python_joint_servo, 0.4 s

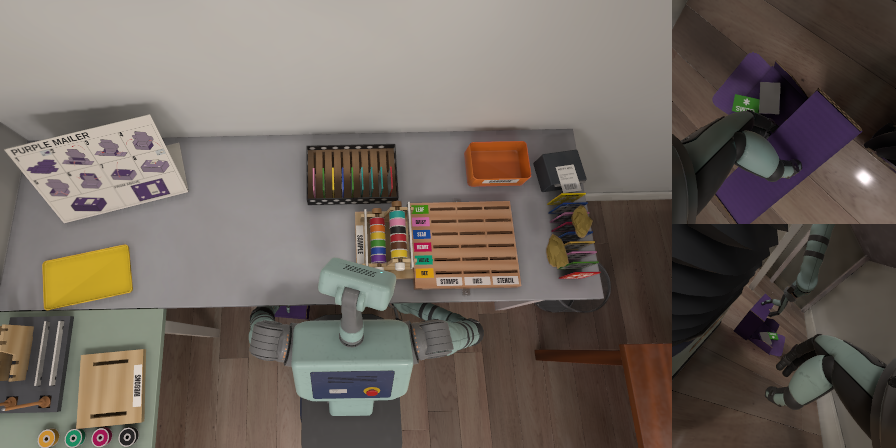R joints 27 44 -56 93 57 -21 -33, 337 -121 293, 3 9 -100, 31 95 9, 25, tips 12 20 104, 17 58 105, 4 59 105. L joints 39 22 -47 35 55 -47 29, 324 263 149, -70 4 -71, -71 4 70, 23, tips 13 -24 104, 18 -67 105, 4 -52 105. Torso joints 18. Base. Camera 143 34 2206, 27 0 -96, -2 -100 -1
right.servo_j([0.463, 0.765, -0.976, 1.631, 0.993, -0.362, -0.573])
right.gripper.move(0.025)
right.move_thumb(0.012, 0.020, 0.104)
right.move_index(0.017, 0.058, 0.105)
right.move_middle(0.004, 0.059, 0.105)
left.servo_j([0.689, 0.386, -0.812, 0.614, 0.968, -0.815, 0.500])
left.gripper.move(0.023)
left.move_thumb(0.013, -0.024, 0.104)
left.move_index(0.018, -0.067, 0.105)
left.move_middle(0.004, -0.052, 0.105)
torso.move(0.018)
base.move(0.000, 0.000, 0.000)

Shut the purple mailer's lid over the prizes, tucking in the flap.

right.gripper.move(0.026)
right.move_thumb(0.012, 0.021, 0.104)
right.move_middle(0.004, 0.058, 0.105)
left.servo_j([0.688, 0.387, -0.812, 0.616, 0.967, -0.815, 0.502])
left.gripper.move(0.016)
left.move_thumb(0.012, -0.033, 0.104)
left.move_index(0.018, -0.066, 0.105)
left.move_middle(0.004, -0.054, 0.105)
